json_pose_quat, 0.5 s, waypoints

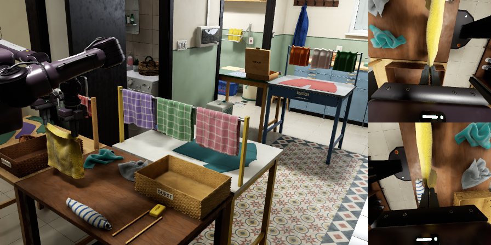R 377 -30 295, -1 0 -100, 100 0 -1, 3. L 378 190 296, -1 0 -100, -100 0 1, 4. Base. Camera -387 -1185 839, 75 56 -34, 61 -79 3
{"right": {"position": [0.377, -0.030, 0.295], "rotation": [0.003, -0.706, -0.708, 0.001], "gripper": 0.003}, "left": {"position": [0.378, 0.190, 0.296], "rotation": [0.002, 0.708, -0.706, -0.002], "gripper": 0.004}, "base": [0.000, 0.000, 0.000]}

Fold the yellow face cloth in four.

{"right": {"position": [0.361, -0.033, 0.316], "rotation": [0.000, -0.706, -0.708, 0.000], "gripper": 0.000}, "left": {"position": [0.361, 0.190, 0.315], "rotation": [-0.002, 0.707, -0.708, 0.001], "gripper": 0.002}}
